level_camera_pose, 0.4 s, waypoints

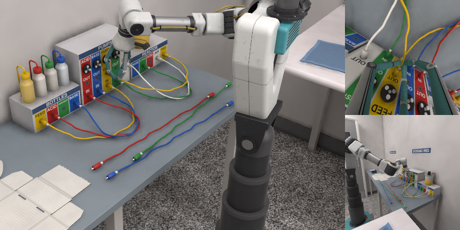R -186 920 1645, -22 96 17, -56 1 -83, 2, tips 0 -8 200, 7 5 200, 0 6 198. Base. Camera 1795, 2 55 83, 100 -3 0
R454730661478596517444501417002t500500500i500500500m500500500 B500500500

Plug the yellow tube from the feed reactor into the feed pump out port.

R454730661478596516445501417000t500507498i494495498m501494499
